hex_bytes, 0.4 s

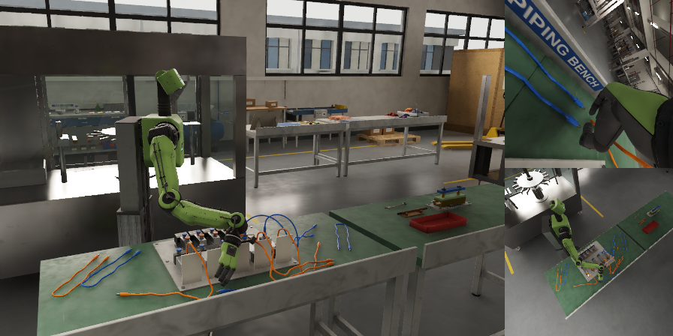R -104 741 1285, -42 90 -9, 11 -4 -99, 9, tips 18 30 106, 17 65 108, 7 44 74, -10 40 66. Base. Camera 1629, 0 24 97, 100 -1 0

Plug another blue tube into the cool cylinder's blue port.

8007F98188157F8811E72800800800800800800800800800800800800800800800
